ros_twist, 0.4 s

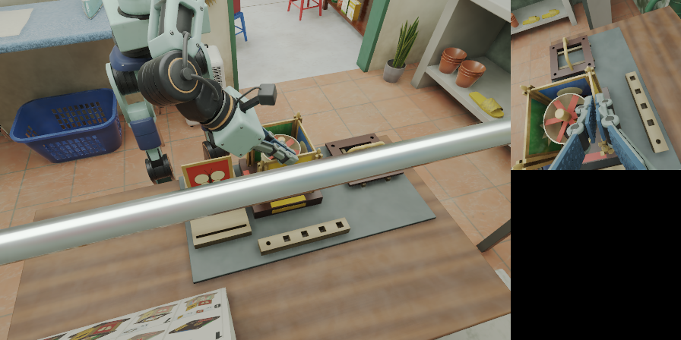R 637 136 985, 11 65 -75, 98 -17 -1, 3. Camera 978 -85 1434, -58 26 -77, 42 91 -1

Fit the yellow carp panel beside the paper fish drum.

twist: {linear: {x: 0.000, y: 0.000, z: -0.031}, angular: {x: 0.00, y: 0.00, z: 0.00}}
gripper: {position: 0.000}
